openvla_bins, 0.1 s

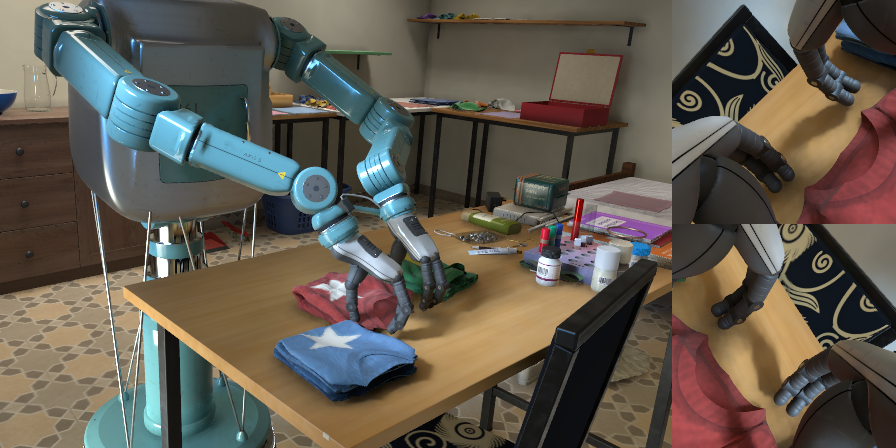R 61 148 991, -4 96 28, 94 14 -33, 47, tips 15 16 124, 21 77 125, 4 78 125. L 131 123 1088, -5 96 28, -68 -24 69, 46, tips 15 -16 124, 21 -77 126, 4 -78 126. Base. Camera 440, 4 -96 -28

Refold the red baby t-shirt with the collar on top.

128 130 129 128 128 128 125 128 128 128 128 128 128 128 128 128 128 129 129 128 128 128 124 128 128 128 128 128 128 128 128 128 128 128 128
